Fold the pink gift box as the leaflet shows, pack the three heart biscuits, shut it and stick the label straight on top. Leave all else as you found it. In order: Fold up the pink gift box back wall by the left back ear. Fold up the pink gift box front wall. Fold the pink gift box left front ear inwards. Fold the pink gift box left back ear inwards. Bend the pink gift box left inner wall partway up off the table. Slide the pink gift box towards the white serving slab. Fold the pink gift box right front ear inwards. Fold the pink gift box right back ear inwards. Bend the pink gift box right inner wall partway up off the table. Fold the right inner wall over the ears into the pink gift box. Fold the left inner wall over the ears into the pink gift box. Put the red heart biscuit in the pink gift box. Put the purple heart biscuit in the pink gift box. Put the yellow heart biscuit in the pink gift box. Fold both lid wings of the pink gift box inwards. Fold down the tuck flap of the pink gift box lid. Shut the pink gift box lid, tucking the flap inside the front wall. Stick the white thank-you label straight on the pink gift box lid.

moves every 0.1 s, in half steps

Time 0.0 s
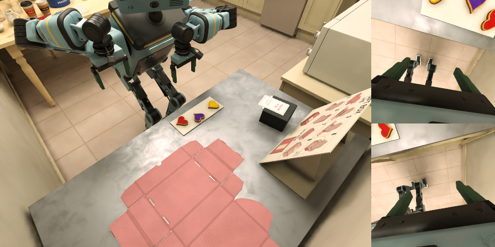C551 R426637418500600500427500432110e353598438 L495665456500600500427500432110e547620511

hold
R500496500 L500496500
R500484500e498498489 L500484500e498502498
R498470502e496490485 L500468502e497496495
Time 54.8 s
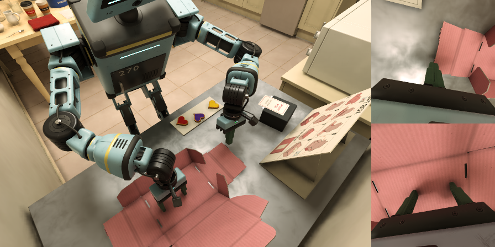C551 R484690312511599488421501439080e407627345 L540683370502597476419488442000e565637454

L517550508511498486500
L503540497506498494500
L490524490500500500500
L483506486494502506500e499500499
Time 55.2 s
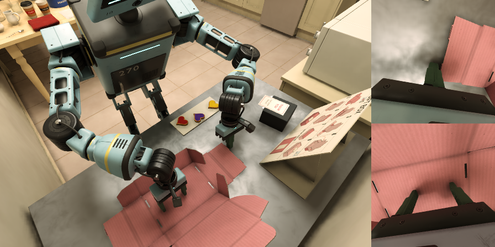C551 R484690312511599488421501439080e407627345 L541691370509598480419495441000e563640452

L485488486486502520500
L485472486477504533500
L480466481470506540500
L473464477470506540500
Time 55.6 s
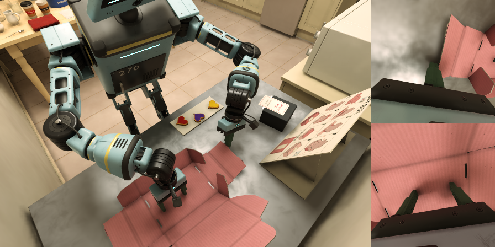C551 R484690312511599488421501439080e407627345 L538686368488593466421470446000e566641459

L465468470475506535500
L460472467484504523500
L460470470
L462464470503500497500
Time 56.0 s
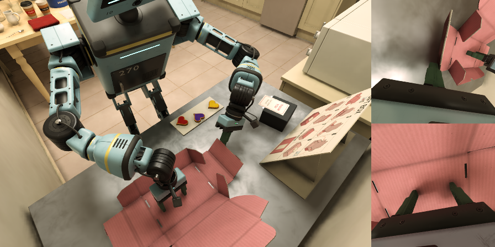C551 R484690312511599488421501439080e407627345 L530679362471584455427450453000e565644460

L454454464510498487500e481462433
L442446456514498480500
L431452448518498475500
L425468445521498475500
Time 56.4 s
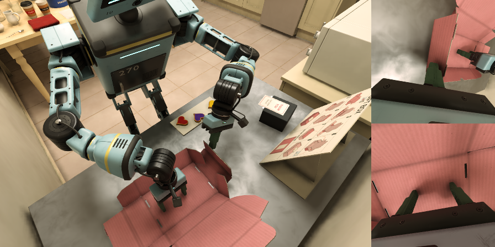C551 R484690312511599488421501439080e407627345 L518667353484591463422465448000e558634442

L425488445518498478500
L438502455511498486500
L488504492503498497500
L542500529495500509500e546508544
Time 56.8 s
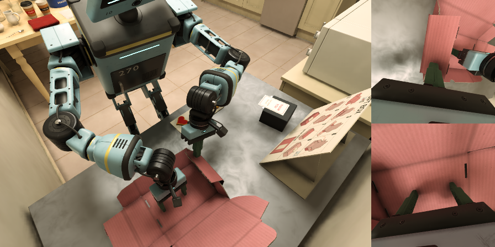C551 R484690312511599488421501439080e407627345 L507665346493595470420477445000e547629428

L576506550490502513500e574520581
L585516556489502514500e572528593
L583528554493502513500e560528593
L581534552495502509500e548524586
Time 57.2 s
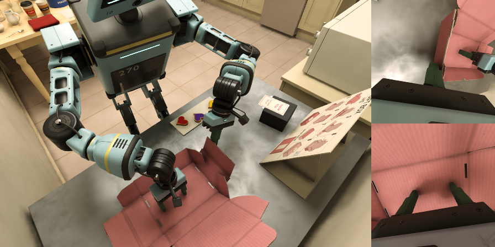C551 R484690312511599488421501439080e407627345 L524668358484591463422465448000e561634447

L575534549e537518577
L566532543e527512564
L539522526
L513508507
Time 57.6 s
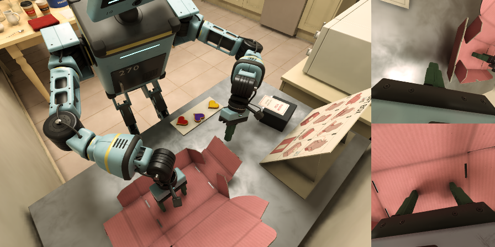C551 R484690312511599488421501439080e407627345 L537673367482590461423463449000e567637460

hold
hold
R497498503501500501492 L506470500
R497462503 L506438497501500499540
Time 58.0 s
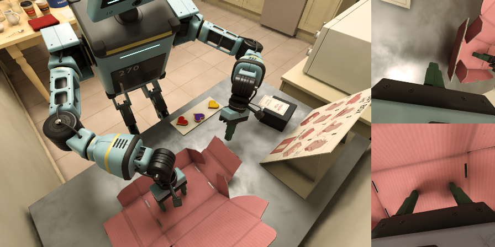C551 R483690313510599489421501439072e406627345 L537671367482591462423463449000e568636460

R501418499500500500492 L482426478501508493540
R499396501499498499500e490446493 L455436455501518487540
R490406507494486500500e480448492 L433462428501526482540
R482426513489472503500e469460492 L421490412502532477540
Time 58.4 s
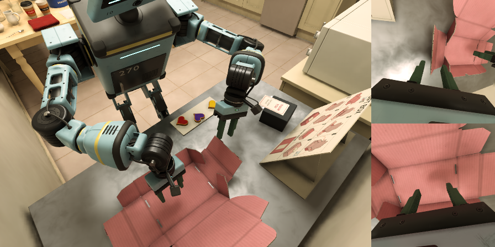C551 R483670314511599487424500435064e404617343 L529658358486592464414471458048e562628446

R477460522483458503500e459476491 L413502406504534476533
R471490528479448502500e442490492 L413502406504532476500
R467508532476442502492 L413500406501532476500
R467512535475440504500 L417506407501532476500
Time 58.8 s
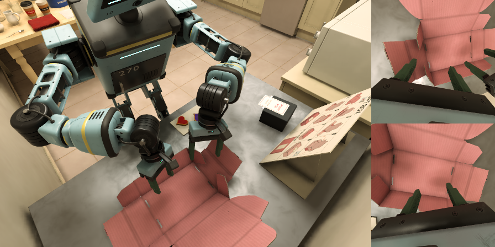C551 R477665319516596476453486413059e392614341 L510658337494595470402488481081e541621423

R468514536475440504492 L430534423501528479500
R468514536476440502500 L446560441500522486500
R468514536476438502492e436502503 L472582465498512493500e447526480
R468514536475438504500e438500504 L493592487e482538496
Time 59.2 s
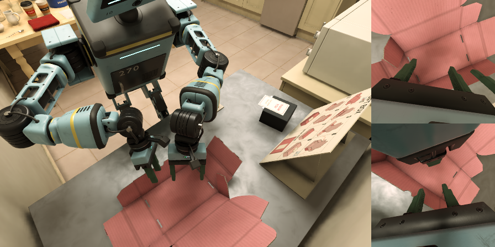C551 R469668327527590467498466406043e378615341 L498669324500596471400500498081e521622412

R470514538475440504493e438502507 L501588499
R471514539476440502500 L501572501
R470512538476442502500 L500540500
R473512535479448502500 L500514500
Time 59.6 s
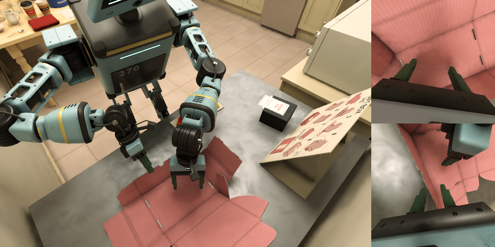C551 R463671336541584465539449423036e365616344 L498684323500596471400500498081e520629413

R485508522487468502500
R496502507
R500500500
R500500500500500500500
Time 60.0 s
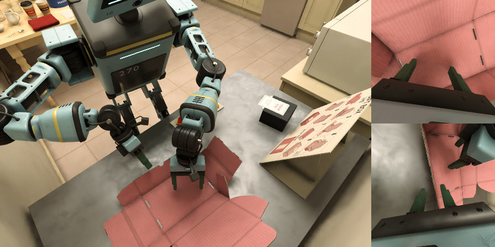C551 R461672339546582466550445433036e361617345 L498684323500596471400500498081e520630413

hold
hold
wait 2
L500498503
hold
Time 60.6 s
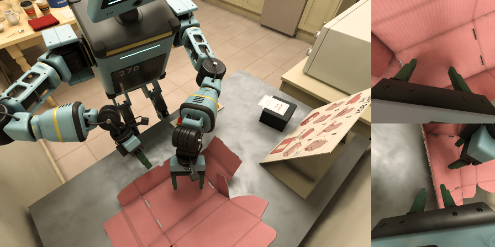C551 R461672339546582466550445433036e361617345 L498684324500596471400500498081e521630413

L500500500
hold
hold
R508518488500500500494
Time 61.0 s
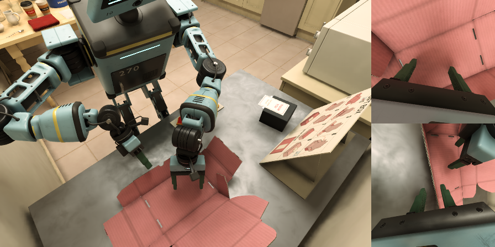C551 R461672339546582466550445433036e361617345 L498684324500596471400500498081e521630413

R516536477
R518542473500500500494 L500506497
R515538478500500500494 L500510494
R508524488500500500494e511502497
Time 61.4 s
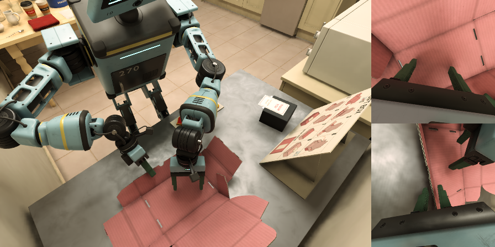C551 R464680334545583466550445433024e365621344 L498685323500596471400500498081e520630413

R501508496500500500494e504494498
R500498500500500500494e500498500
R499500501500500500494
R500500500500500500494
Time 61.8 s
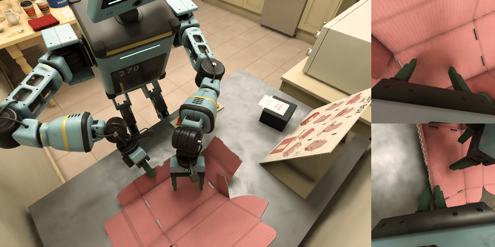C551 R464681333546582466550445433012e365620344 L498685323500596471400500498081e519630413

R500500500500500500496
R500500500500500500497
hold
R500500500500500500497
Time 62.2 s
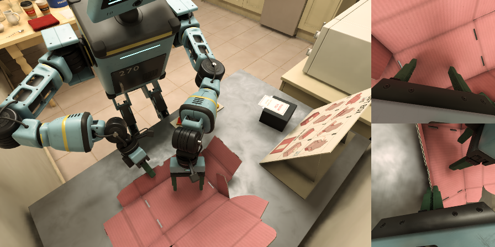C551 R464681333546582466550445433003e365620344 L498685323500596471400500498081e519630413

hold
hold
R500502503500500500504 L500500503
R506500514 L506500511
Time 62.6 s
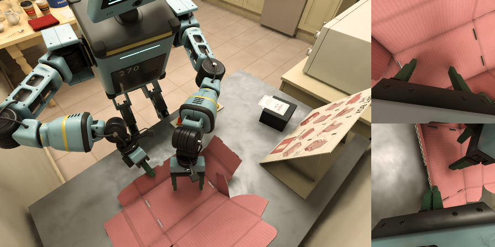C551 R465681333546582466549445432003e365620344 L498685324500596471400500498081e520630413

R512500525500502503500 L512500522501502499500
R516500535 L516500532
R517500541500502500500 L517502538500504500500
R520500546500502500500 L519502541
